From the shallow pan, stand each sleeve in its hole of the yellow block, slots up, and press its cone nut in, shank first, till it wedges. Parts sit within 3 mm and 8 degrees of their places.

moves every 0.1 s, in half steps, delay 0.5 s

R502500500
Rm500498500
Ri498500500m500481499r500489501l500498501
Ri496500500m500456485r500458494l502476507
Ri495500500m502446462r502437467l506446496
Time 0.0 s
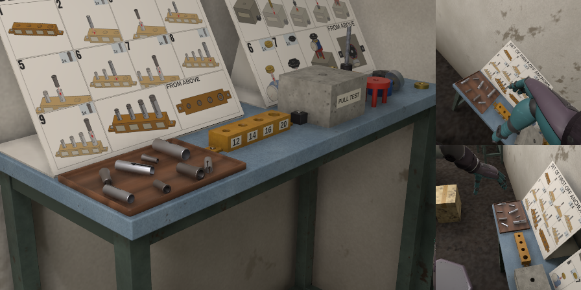C520 R516511461500600500412500548096t515488623i521606624m504606625r487607622l472604602e593446380

Rm502461457r503451448l507440468
Ri498500500m502484470r502479458l505463455
Rl501490466
Rm500499494
Rt500501500i500499500m500500496r500501495l500501494
R496502503t500512501i500489501
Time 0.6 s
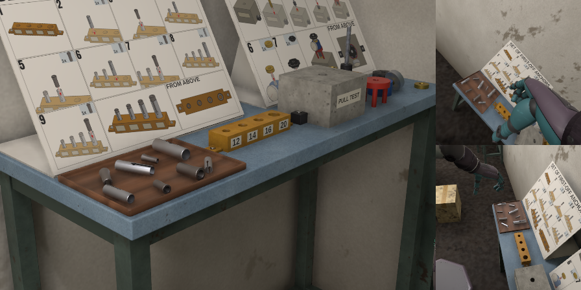C520 R516511461500600500412500548080t515488623i517606624m504560608r488560612l474575609e593446380

R491504507500498500500t500515501i500487501
R482516513498494500500t500514501i500485501
R475530520498488502500t500513500i500486500
R464550526496478503500t500513500i500487500
R457568533494468503500t500513500i500488500
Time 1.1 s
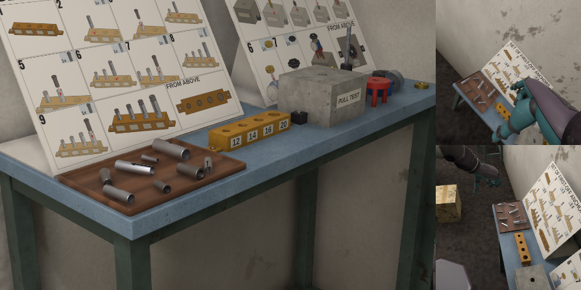C520 R516511461500600500412500548069t515489623i515604624m506544575r490540568l478538561e593446380

R449582536492456503500t500511500i500488500
R446592541488446504500t500509500i500495500
R444594541486438504500t500507500i500495500
R446592541486434504500t500502500
R447590539486434504500i500498500
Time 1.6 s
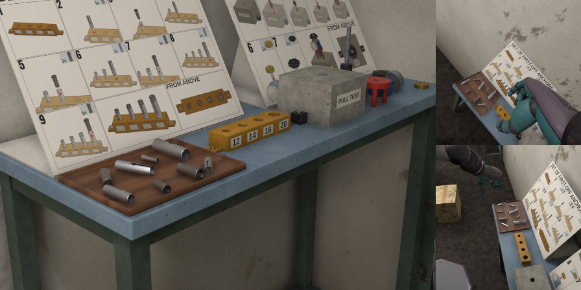C520 R513515463500600499410500543037t515510624i515581625m506544575r490540566l478539560e588445384

R449588536486432502500t501509498i501490498m500500498r500500498l501501499
R451588534486432500500t500501500i500498500m500499500r500499500l501500500
R451588534486432498500t500509498i500492498m500500499r500500499l500500499
R449590534488434498500t499497501i499504501m500500501r500500501l500500501
R447594535487434496500
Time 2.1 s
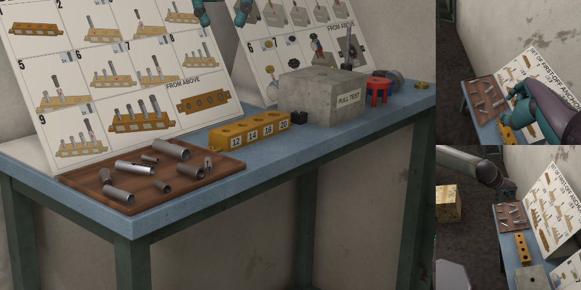C520 R501534471501600491400501505018t515523625i516570625m506544574r490540566l478539560e566450409

R447596535489438496500
R447598535489442494500
R450592530491452495500
R458584527493462495500
R467570519495476497500
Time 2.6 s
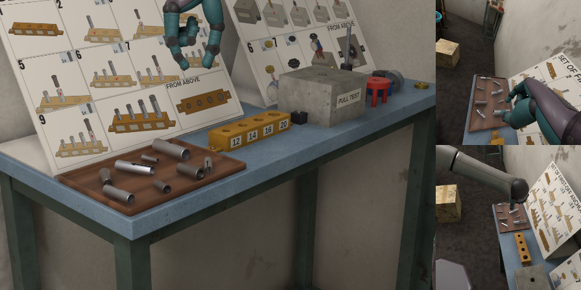C520 R491550477507598483408500461011t515528624i516566625m506543574r490540566l479539559e551466433

R478552514498486498500
R487534506500494500500
R494518503
hold
hold
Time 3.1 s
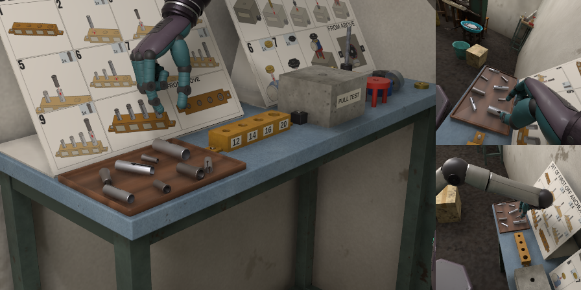C520 R481568484517597481426500433016t515525625i515568626m506543574r490540566l479539560e538491448

hold
hold
hold
hold
R502496498
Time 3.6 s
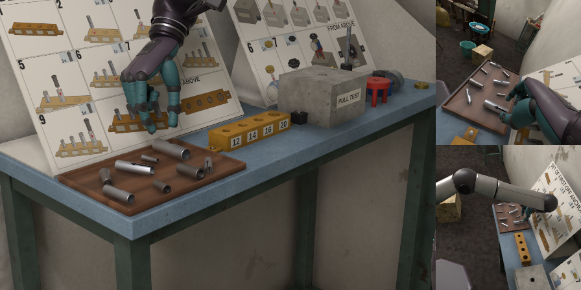C520 R479574485518597481429500430016t515525625i515568626m506543574r490540566l479539560e536496450

hold
hold
R502498498
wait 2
R504520497
R504538497500498500500
R504548497
R502542500
R502530500
R502520500
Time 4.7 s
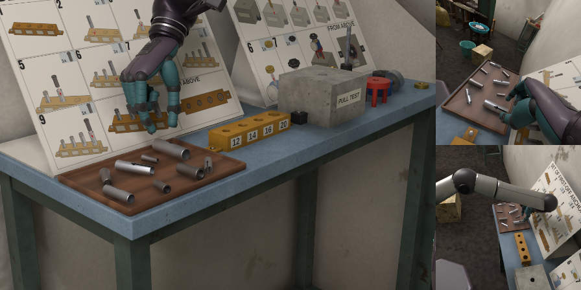C520 R479574485518597482429500430016t515525625i515568626m506543574r490540566l479539560e536496450

R502512498
R502506498
hold
hold
hold
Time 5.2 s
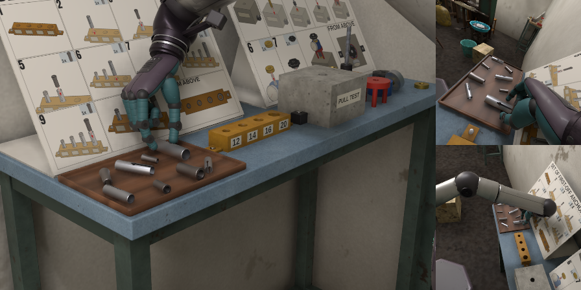C520 R479581485519596482430500429016t515525625i515568626m506543574r490540566l479539560e536499451

Rt501507500i500495500
hold
Rt500507500i500494500
Rt500505500i500494500
Rt499500500i500496500
Rt500505498i501495498m500500499r500500499l500500499
Rt500510497i501491497m500500497r500500497l500500497
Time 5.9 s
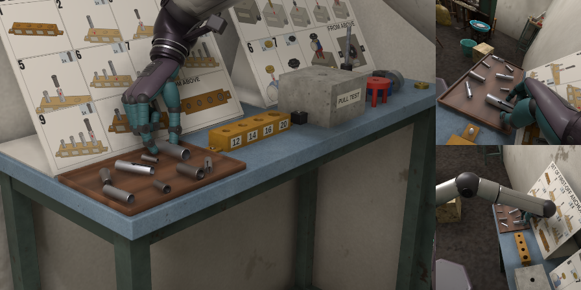C520 R479583485519597482430500429009t515530625i515565626m506543574r490540566l479539560e535500452

Rt501512497i501491497l501500497
R502494500t501507498i501495498m500500497r500500497
R502488500t501505499i501496499m500500497r500500497l501501497
R506476501505500503500m500500497
R512462502509498507500m500500497r500501498
R523452506518496513500t500505498l500501499e520432475
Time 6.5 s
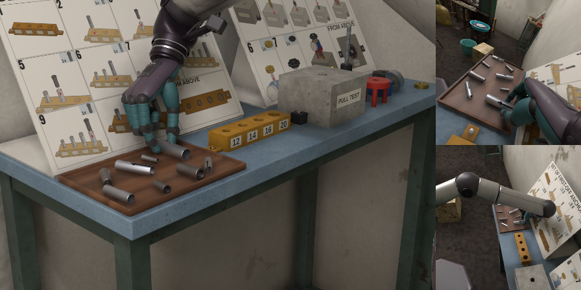C520 R479583485519597482430500429006t515532625i515562625m506544572r490540564l478539558e535500452

R536442512527494520500
R549440518539492528500
R563440525548490537500
R575446529559488543500
R584452531569486550500r500501499
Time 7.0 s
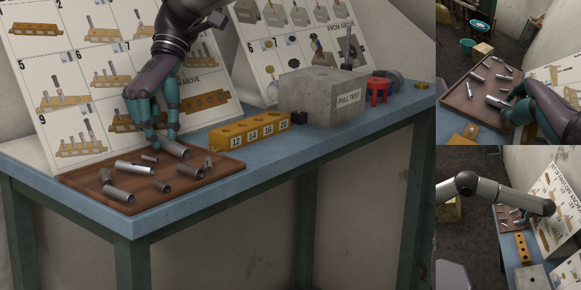C520 R480579485517597484430501429006t516532625i516563626m506544568r490541561l479540555e537495450

R590460534575484553500
R593468536577484555500m500500499e620416453
R584476533568486548500e610442468
R565486526554490536500e593466485
R547498517536492525500e599490513
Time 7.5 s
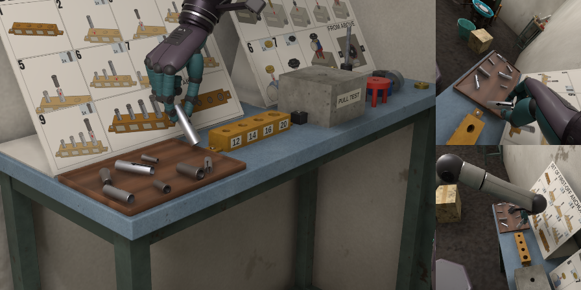C520 R489569491495599512433506426006t515532624i516563626m506544567r490541560l479541554e551472441

R534500511527494518500e625510535
R530500509523494515500e647526548
R528492512523494517500t501505499i501494498e655540546
R526490512521494517500t501506499i501493498l500500499e648550541
R527490514523496519500e644562538
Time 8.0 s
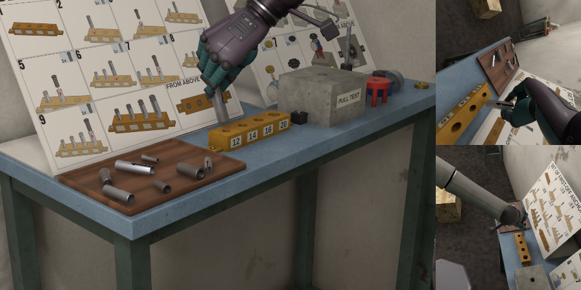C520 R503563499463578550436518425006t515532624i516563626m506544567r490542560l479541554e572461435

R538494520530494524500t500508498i500493498m500500499r500500499e675596541
R553494528539492530500t501509498i501492498m500501498r499501498l500500499e707644540
R569496538546490535500t501511497i501490497m500501498l500501498e725690529
R578498546548490537500t501511497i502489497m500501498r500501498e712724511
R579506548546492533500m500500498e673724493
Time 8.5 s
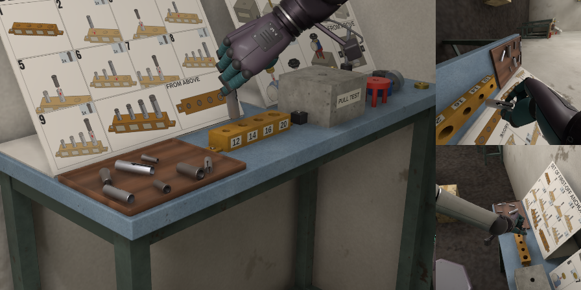C520 R508563501454567559437522426006t516532624i516562625m506544567r490542559l479541554e594465443

R563518541534496525500e619684485
R543524528t500507498i500492498r500500499e569630487
R522520513t500504499i500495499
Rm500500502r500499501l501499501
Rm500500503r500499502l501499502
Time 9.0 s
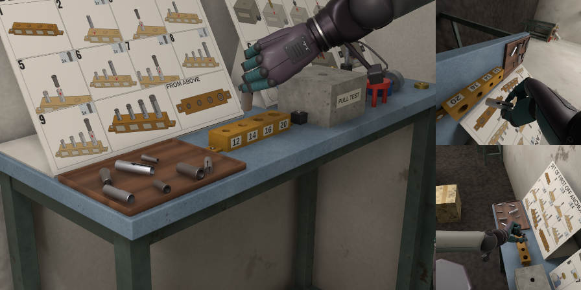C520 R517563507441542568436527428006t516533624i516562625m506545564r490543557l478542552e630492450

R500500498502500500500i501494498
hold
hold
R500498498493502491500e486470504
R500496498483504482500
